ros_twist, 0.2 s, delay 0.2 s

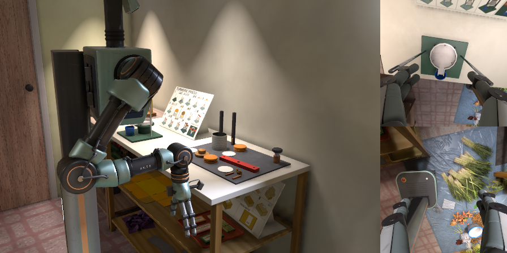R 185 -261 825, 0 -6 -100, 1 -100 6, 126, tips 0 -75 146, 12 74 147, -12 74 147. L 374 766 1057, -2 0 -100, 26 -97 0, 95, tips 0 56 146, 12 -56 147, -12 -55 147. Base. Camera -197 -1150 1426, 41 87 -27, 91 -42 1

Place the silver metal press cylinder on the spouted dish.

right_twist: {linear: {x: 0.000, y: 0.000, z: 0.000}, angular: {x: 0.00, y: 0.00, z: 0.00}}
right_gripper: {position: 0.126}
right_thumb: {thumb_x: 0.000, thumb_y: 0.000, thumb_z: 0.000}
right_index: {index_x: 0.000, index_y: 0.000, index_z: 0.000}
right_middle: {middle_x: 0.000, middle_y: 0.000, middle_z: 0.000}
left_twist: {linear: {x: 0.116, y: -0.177, z: -0.011}, angular: {x: 0.08, y: -0.12, z: -0.04}}
left_gripper: {position: 0.096}
left_thumb: {thumb_x: 0.000, thumb_y: 0.032, thumb_z: -0.005}
left_index: {index_x: 0.000, index_y: -0.030, index_z: 0.000}
left_middle: {middle_x: 0.000, middle_y: -0.031, middle_z: 0.000}
cmd_vel: {linear: {x: 0.000, y: 0.000}, angular: {z: 0.00}}
